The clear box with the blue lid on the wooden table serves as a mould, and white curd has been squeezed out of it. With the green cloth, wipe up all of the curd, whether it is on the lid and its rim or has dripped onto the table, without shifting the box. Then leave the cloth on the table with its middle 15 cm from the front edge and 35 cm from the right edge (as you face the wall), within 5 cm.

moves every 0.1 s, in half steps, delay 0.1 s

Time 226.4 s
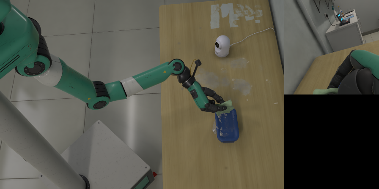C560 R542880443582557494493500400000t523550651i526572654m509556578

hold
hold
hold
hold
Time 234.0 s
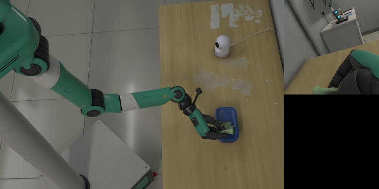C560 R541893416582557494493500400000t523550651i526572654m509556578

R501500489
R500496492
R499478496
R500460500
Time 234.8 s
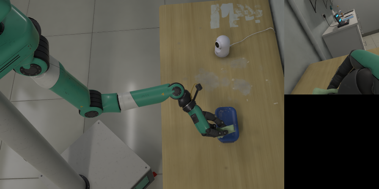C560 R539881416582558494493500400000t523550651i526572654m509556578

R482490503
hold
R500500500
hold
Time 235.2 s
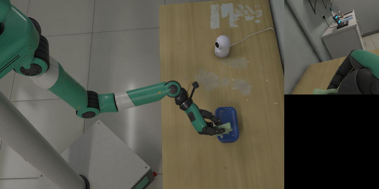C560 R538880416582557494493500400000t523550651i526572654m509556578

hold
hold
hold
hold
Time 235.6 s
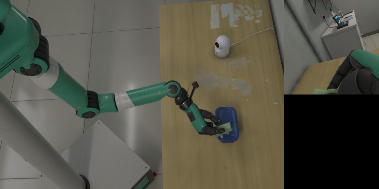C560 R538880416582557494493500400000t523550651i526572654m509556578

hold
hold
hold
hold
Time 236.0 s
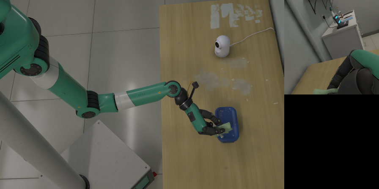C560 R538880416582557494493500400000t523550651i526572654m509556578

hold
hold
hold
hold
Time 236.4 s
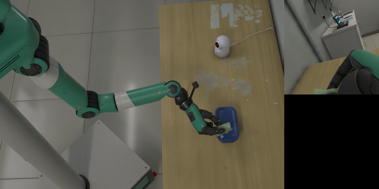C560 R538880416582557494493500400000t523550651i526572654m509556578

hold
hold
hold
hold
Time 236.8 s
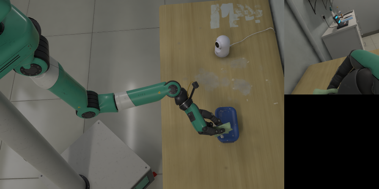C560 R538880416582557494493500400000t523550651i526572654m509556578

hold
hold
R510502478
R519506459
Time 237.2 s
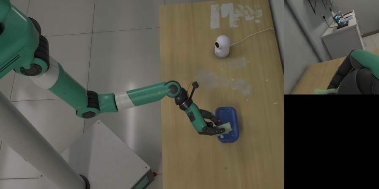C560 R539880413582557494493500400000t523550651i526572654m509556578

R518522463
R511538482
R506540498
R503532510
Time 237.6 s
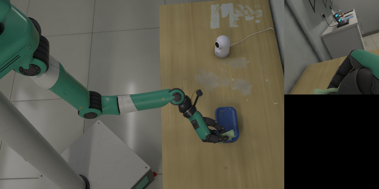C560 R542887410582557494493500400000t523550651i526572654m509556578

R500524513
R500518513
R502514512
R502514512
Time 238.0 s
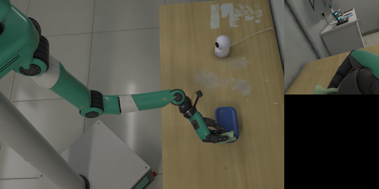C560 R542891412582557494493500400000t523550651i526572654m509556578

R501510510
R499506511
R501504510
R500502508
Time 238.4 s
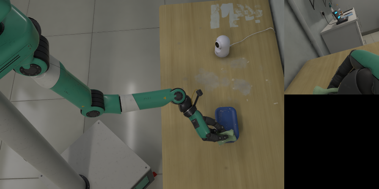C560 R542893415582557494493500400000t523550651i526572654m509556578

R500500508
R500500508
R500500508
R500500508
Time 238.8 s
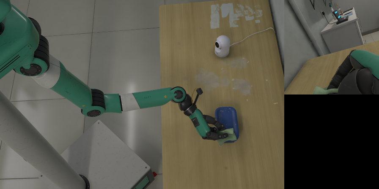C560 R542893417582557494493500400000t523550651i526572654m509556578

R500500508
R500500506
R500500508
R500500508
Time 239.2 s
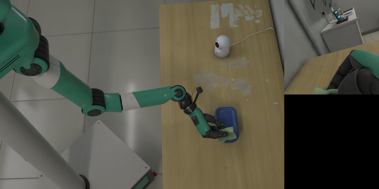C560 R542893418582557494493500400000t523550651i526572654m509556578

R500500508
R500500508
R501500510
R502500512
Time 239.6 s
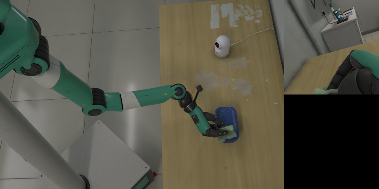C560 R542893420582557494493500400000t523550651i526572654m509556578

R502500514
R502500514
R503498516
R504498520
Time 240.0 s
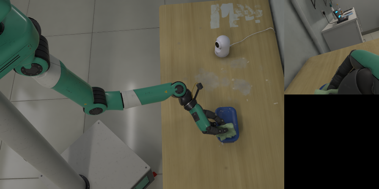C560 R543893424582557494493500400000t523550651i526572654m509556578

R504500522
R504500522
R504500522
R504500522
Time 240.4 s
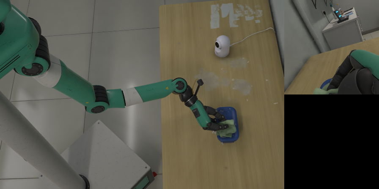C560 R544893428582557494493500400000t523550651i526572654m509556578

R504500522
R504500522
R506500521
R506500519
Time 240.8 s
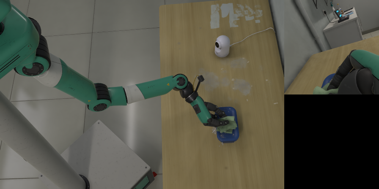C560 R545893434582557494493500400000t523550651i526572654m509556578

R503500518
R503498516
R505498515
R505500515
